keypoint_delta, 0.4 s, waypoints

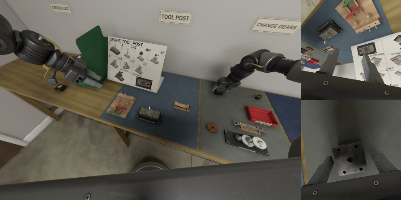R 507 527 517, 3 97 25, 99 0 -10, 80. L -244 313 361, 53 82 21, -37 0 93, 50. Base. Head -4 51. Camera 558, 0 78 62, 100 0 0

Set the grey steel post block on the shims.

R499500500540500496460500505 L500500500 B500500500 E500500
